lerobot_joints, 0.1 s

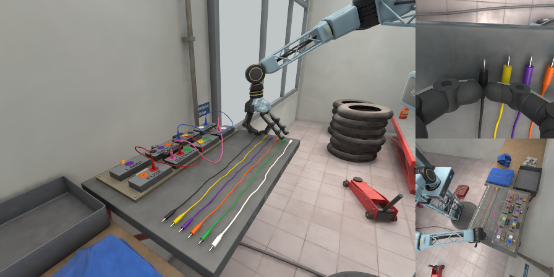R joints 78 78 63 103 -78 67 -151, 557 -367 18, -13 3 -99, -97 20 13, 2, tips 0 -15 158, 30 116 164, 0 10 160, -30 115 165. Torso joints 634. Base. Camera 416 526 378, 39 -84 -39, -91 -40 -5
{"j1.pos": 78.5, "j2.pos": 77.6, "j3.pos": 62.7, "j4.pos": 103.3, "j5.pos": -78.4, "j6.pos": 67.2, "j7.pos": -150.5, "grip.pos": 1, "thumb_x.pos": 0.0, "thumb_y.pos": -15.2, "thumb_z.pos": 158.1, "index_x.pos": 30.3, "index_y.pos": 115.5, "index_z.pos": 164.3, "middle_x.pos": 0.0, "middle_y.pos": 10.1, "middle_z.pos": 160.3, "ring_x.pos": -30.3, "ring_y.pos": 114.6, "ring_z.pos": 165.4, "t1.pos": 634.3, "forward.pos": 0.0, "left.pos": 0.0, "turn_left.pos": 0.0}

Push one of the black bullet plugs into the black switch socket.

{"j1.pos": 79.1, "j2.pos": 75.4, "j3.pos": 65.8, "j4.pos": 103.9, "j5.pos": -75.4, "j6.pos": 69.4, "j7.pos": -147.5, "grip.pos": 0, "thumb_x.pos": 0.0, "thumb_y.pos": -3.7, "thumb_z.pos": 151.2, "index_x.pos": 30.3, "index_y.pos": 107.6, "index_z.pos": 169.7, "middle_x.pos": 0.0, "middle_y.pos": -8.4, "middle_z.pos": 148.4, "ring_x.pos": -30.3, "ring_y.pos": 107.4, "ring_z.pos": 170.2, "t1.pos": 634.8, "forward.pos": 0.1, "left.pos": 0.0, "turn_left.pos": 0.0}
